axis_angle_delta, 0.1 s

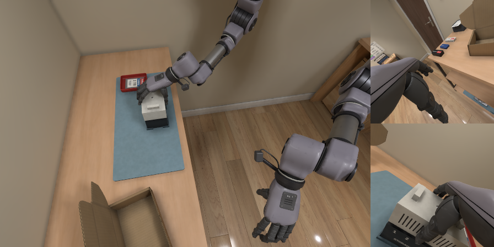R 479 -389 114, 26 -12 -96, 74 -62 27, 96, tips 18 -10 124, 26 105 123, 5 101 123, -16 101 121, -41 109 99. L 599 164 162, 10 -4 -99, -90 -43 -7, 96, tips 15 12 123, 26 -105 124, 5 -106 125, -16 -106 122, -40 -102 103. Base. Camera 782 39 749, -41 -33 -85, -63 77 0

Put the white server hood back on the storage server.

right position: 0.0 0.0 -0.5; gripper: 8.3; thumb: -0.1 1.7 0.3; index: -0.1 -0.6 0.2; middle: 0.0 -0.6 0.1; ring: 0.1 -0.5 0.1; little: 0.0 0.3 -0.3
left position: 0.0 0.0 0.0
base: 0.0 0.0 0.0
